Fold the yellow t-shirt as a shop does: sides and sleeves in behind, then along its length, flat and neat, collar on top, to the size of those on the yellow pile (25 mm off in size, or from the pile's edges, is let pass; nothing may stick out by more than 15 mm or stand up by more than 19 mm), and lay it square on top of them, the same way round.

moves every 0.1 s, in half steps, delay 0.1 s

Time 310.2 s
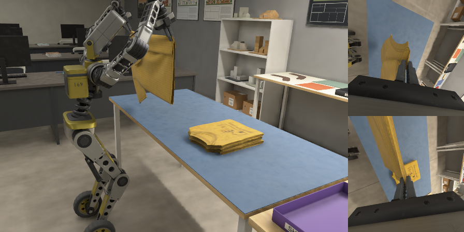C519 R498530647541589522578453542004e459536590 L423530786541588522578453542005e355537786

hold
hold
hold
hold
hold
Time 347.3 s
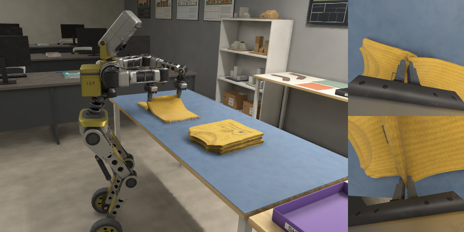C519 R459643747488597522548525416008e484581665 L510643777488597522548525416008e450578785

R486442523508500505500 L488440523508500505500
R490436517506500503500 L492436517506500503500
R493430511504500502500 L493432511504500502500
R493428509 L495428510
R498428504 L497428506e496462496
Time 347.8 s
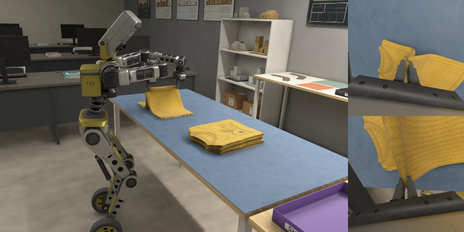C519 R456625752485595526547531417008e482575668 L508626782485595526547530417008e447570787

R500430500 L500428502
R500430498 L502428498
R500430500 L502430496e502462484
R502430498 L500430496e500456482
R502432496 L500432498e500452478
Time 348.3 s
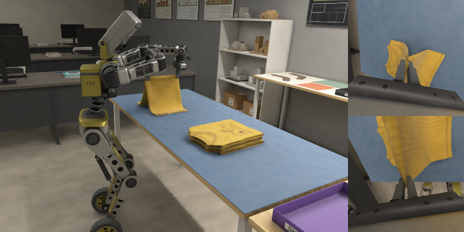C519 R456606752485595526547531417008e480565668 L508606782485595526547530417008e446560785

R502434496 L502436496e501450474
R502438496 L504438496e501454470
R503442494 L505440494e503464472
R503446490 L505444490
R507448489496500498500 L505450487498500500500
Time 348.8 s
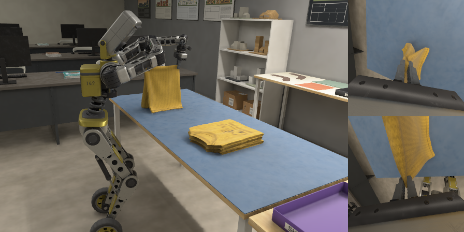C519 R456589751485595526547531417008e478557668 L509588781485595526547530417008e446548778

R510452485494500495500 L508452485496500498500
R510456483494500495500 L510454483494500495500
R510458481494500497500 L510458481494500497500e506478466
R510462481494500497500e487470495 L512464481494500497500
R510466483494500497500e483464492 L512466483494500495500
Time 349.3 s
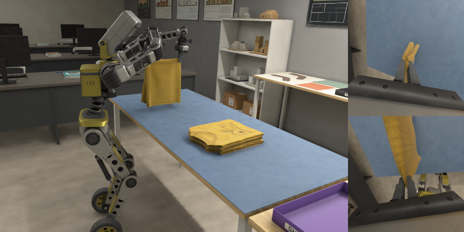C519 R459576746487597522548525416008e474549668 L511576776487597522548525416008e448543771

R510470485494500497500e485468494 L510470485494500495500
R510472485494500497500e485474494 L508472485494500497500
R508476485494500497500e487476495 L507478487496500498500
R507480489496500498500e488480495 L505484490498500498500
R505490494e492488495 L502492496
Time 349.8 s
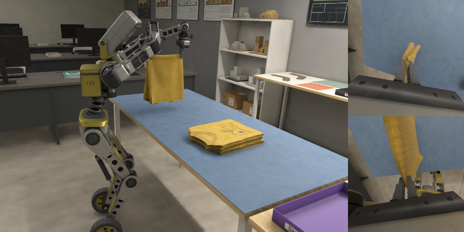C519 R461568742490598517549519415008e470541666 L513569772490598517549520415008e451541764

Re498496498
R500500500 L500500500
hold
hold
hold
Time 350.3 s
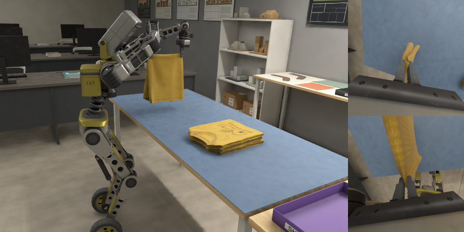C519 R462568742490598516549519415008e469539665 L514568772491598517549519415008e452541763

hold
hold
hold
hold
hold
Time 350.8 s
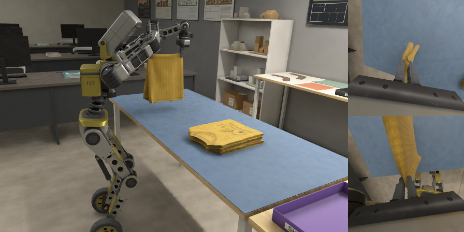C519 R462568742490598516549519415008e469539665 L514568772491598517549519415008e452541763

hold
hold
hold
hold
hold
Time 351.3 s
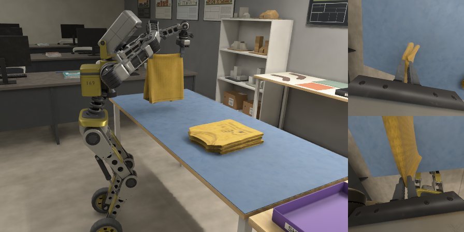C519 R462568742490598516549519415008e469539665 L514568772491598517549519415008e452541763

hold
hold
hold
hold
R505496488498496498500 L502498498498496500500
R512494479496492498500 L503494494496492498500
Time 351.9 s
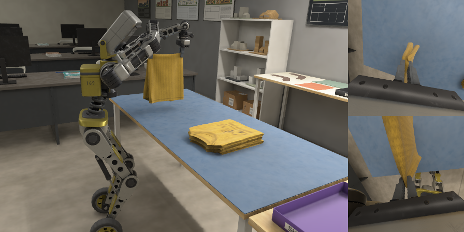C519 R462568742490598516549519415008e469539665 L514568772491598517549519415008e452541763

R517492474496490498500 L503494490494490497500e504494482
R517494470496486498500e506492481 L503492492494488497500e504494478
R520492464494484495500e505484474 L503490490496484496500e504496482
R524490460494484495500e507486475 L503490488494482495500e503496486
R527488457494482495500e511492473 L501490488494482495500e503496488
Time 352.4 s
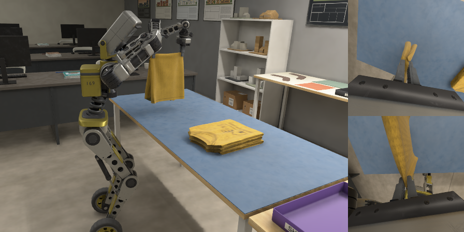C519 R467566733492599511560513421008e471537661 L514566770492599511560514421008e453540759

R529488455494480495500e507488471 L501488488494480495500e499494492
R531488451492478495500e504482466 L499488486494478495500
R534488449493476493500e506484466 L498486484493476493500
R534488447495476493500e504484462 L496488481493476493500
R536488447495474493500e496478457 L496488481495474493500
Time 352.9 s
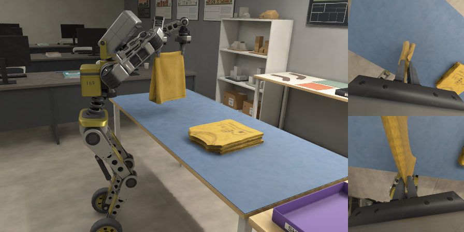C519 R475563720496600504575506435008e473534652 L514563766496600504575506434008e452538758

R538486448495472493500e494478459 L494488477495474493500
R540486448495472493500e496480459 L490486477497472494500
R538488448496472496500e498484458 L486486478496472496500
R538488448496472496500e496486457 L484488476496472496500
R536488447497472494500e494488457 L481490472497472494500
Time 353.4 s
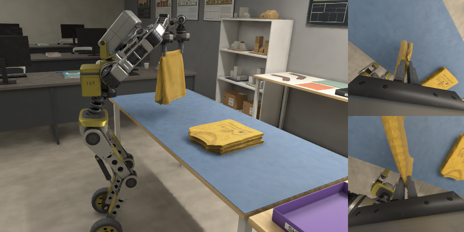C519 R486559706500600500590500456008e473529640 L512560760500600500590500456008e446533762

R532488447499472494500e497492455 L475488469497472494500
R526488448499472494500e497492455 L471488467498472496500
R524488448498472496500e494490457 L468490464498472496500
R521490450498474496500e496496457 L466490462498472496500
R517490454498474496500e500502458 L462490462498472496500
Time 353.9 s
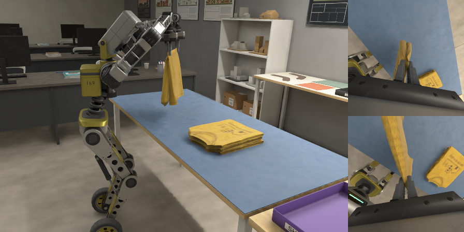C519 R494556691505600499598495481008e472526628 L505557751506600500598494481008e436527766

R515490455498474496500e494498459 L462490460498474496500
R511492457500476496500e488494461 L460492462498476498500
R508494461500478496500e492498463 L460492462500478498500
R508492465500478498500e497502468 L464492462500478498500
R505494468498480498500e499504472 L466494464498480498500e481492504
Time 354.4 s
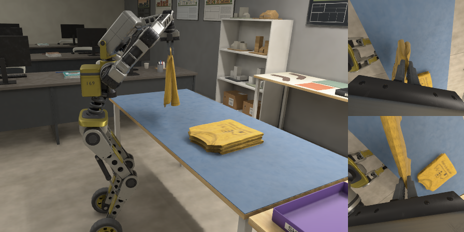C519 R497554680509600501599491504008e470526617 L494555740509600501599491504008e426521767

R505496470498482498500e493500475 L467496468498482500500e489500509
R505496476500484500500e488496477 L471496473500484500500e490496503
R502496478500486500500e490496481 L475494473500486500500e487490495
R500496480500488500500 L476496477500488500500
R499496486500492500500 L480498482500490500500
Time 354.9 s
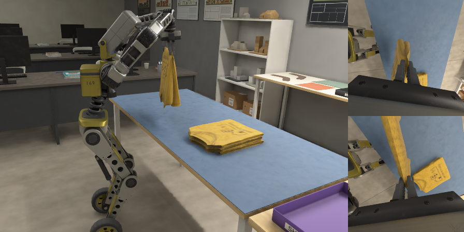C519 R498553673510599502597490520008e468526610 L486553732510599502598490520008e422518767

R501498492500496500500
R500500498500498500500 L496500498
L500500500
hold
hold
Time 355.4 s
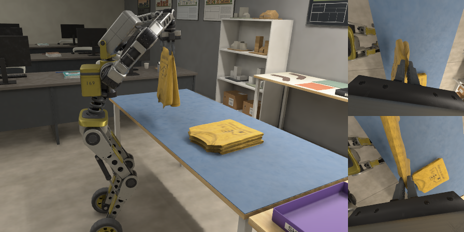C519 R498553671510599503597490523008e468526608 L484553730510599503597490523008e420517766

hold
hold
hold
hold
hold
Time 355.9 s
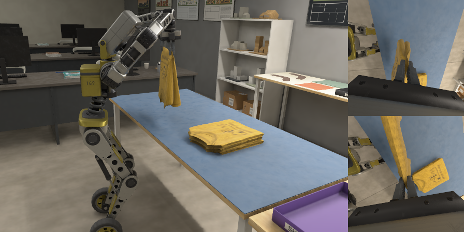C519 R498553671510599503597490523008e468526608 L484553730510599503597490523008e420517766

hold
hold
hold
hold
hold
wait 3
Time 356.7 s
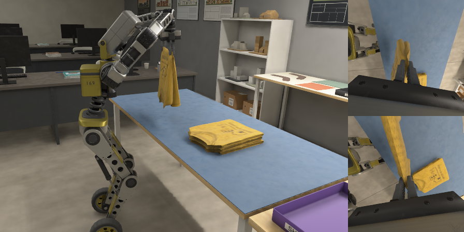C519 R498553671510599503597490523008e468526608 L484553730510599503597490523008e420517766

hold
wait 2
B500500497
B499500490
B498500482
B497500474
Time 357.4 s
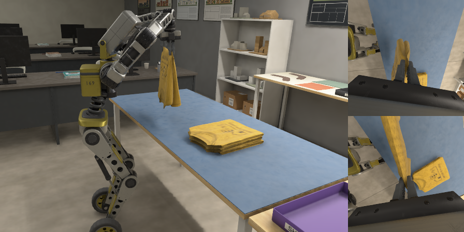C519 R498553669510599502597490521008e467526607 L485553728510599503597490521008e421517766

R500498498 B497500466
L500500498 B496500459
R500500498 B496500453
B495500446
B495501440
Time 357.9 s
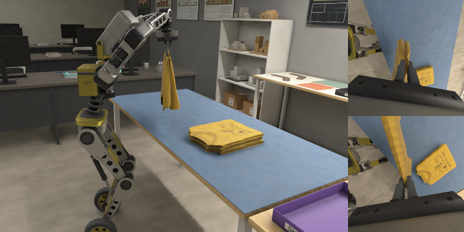C519 R493553653510599501599490506008e455526597 L489553714510599501599490506008e431517761

B494501435
B494500431
B493500427
R498500498 B493500424
B493501421
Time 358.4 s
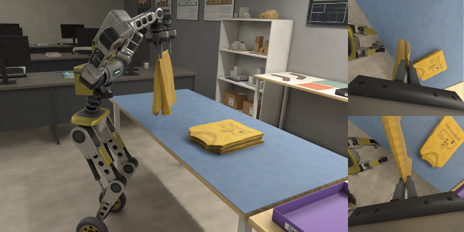C519 R480553628510599498598490480008e430526585 L492553687510599499597490480008e447517749

L500498500 B492501419
B492501418
B492500417
B493500418
B493501419
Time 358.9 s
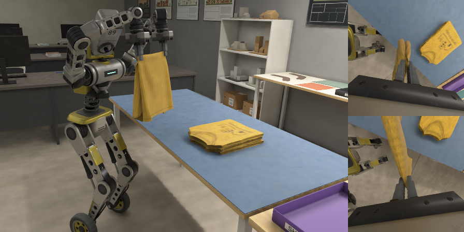C519 R456553604509599495587490451008e395526578 L486553657509599495587490451008e462517729

L500500500 B493501421
B493500424
B493500427
B493501431
L500500502 B494501436
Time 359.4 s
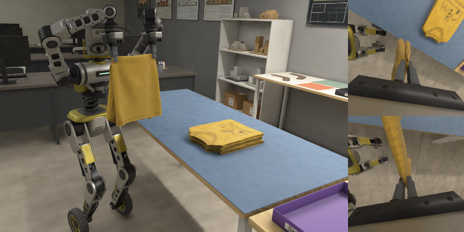C519 R429553589507599493569490428008e362526582 L472553631507599493569490428008e471517707

B495500441
B496500447
B496500454
L502500502 B496500460
R502498500 B497500467
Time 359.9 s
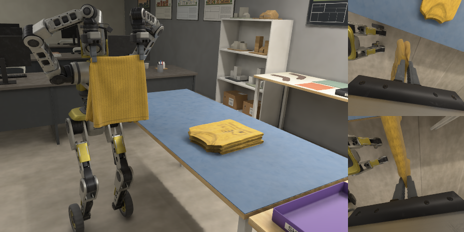C519 R407553584506599491553490416008e339526591 L459553616506599492553490416008e472517689

B498500475
R502500500 B498500483
L502500502 B499500491
R502500502 L502498502 B501500497
B507500500
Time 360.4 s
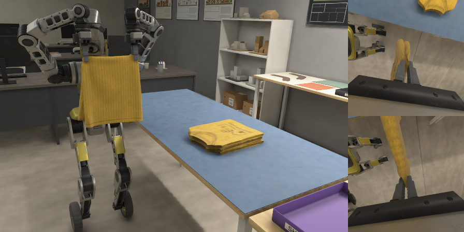C519 R400553583505599491547490412008e331526596 L453553612505599491546490412008e472517683

B514500500
B523500500
B531500501
B538500501
B544500500
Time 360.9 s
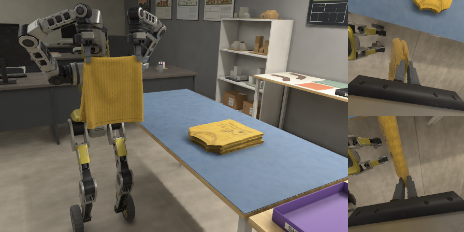C519 R406553573505599491547490412008e336526588 L459553602505599491547490412008e477517675

B550500500
B555500501
B560500501
B564500501
B567500501
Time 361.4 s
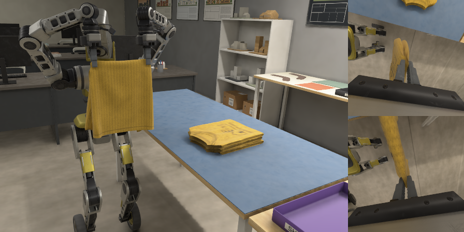C519 R420553547505599491547490412008e349526563 L473553576505599491547490412008e490517650

B569500501
B570500501
B570500501
B569500501
B568500501
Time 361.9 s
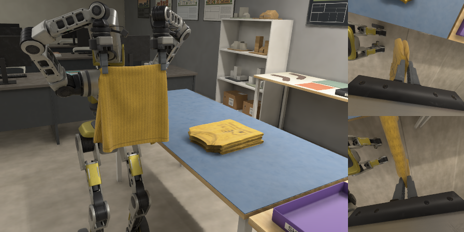C519 R438553513505599491547490413008e368526529 L492553542505599491547490412008e508517617

B565500501
B562500501
B557500501
B552500500
B546500500
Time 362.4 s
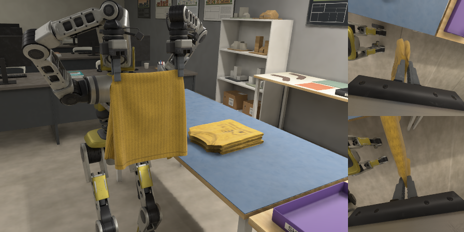C519 R455553483505599491548490413008e385526498 L508553512505599491548490413008e524517586

B540500501
B533500501
B525500500
B517500500
B510500500
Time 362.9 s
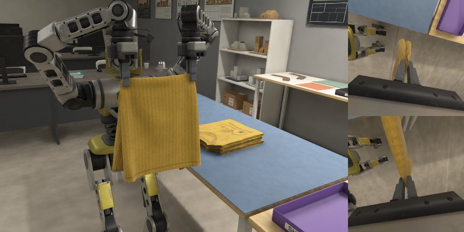C519 R464553467505599491548490413008e395526480 L517553496505599491548490413008e534517568

hold
hold
hold
hold
hold
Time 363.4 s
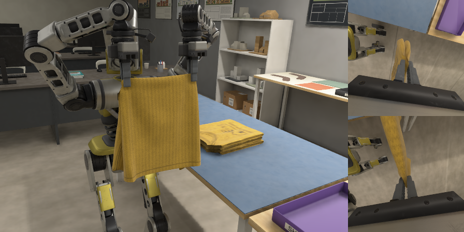C519 R465553466505599491548490413008e396526478 L518553495505599491548490413008e535517566

hold
hold
hold
hold
hold
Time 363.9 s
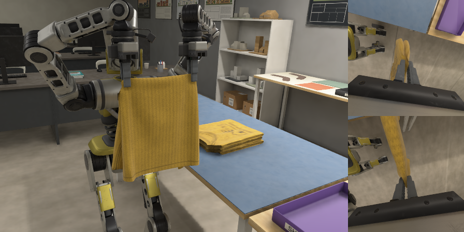C519 R465553466505599491548490413008e396526478 L518553495505599491548490413008e535517566

hold
hold
hold
hold
hold
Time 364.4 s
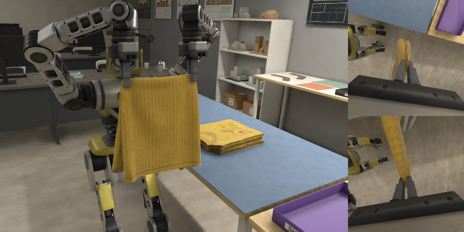C519 R465553466505599491548490413008e396526478 L518553495505599491548490413008e536517566

hold
hold
B500500502
B501500506
B502500513
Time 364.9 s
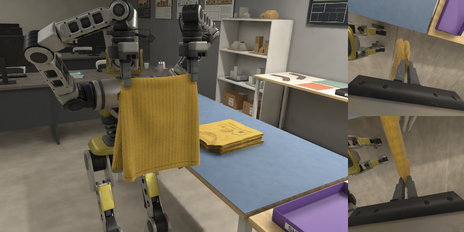C519 R465553466505599491548490413008e396526478 L518553495505599491548490413008e536517566

B503500520
R502500500 B504500526
B505500532
B507500538
L502500502 B508500544
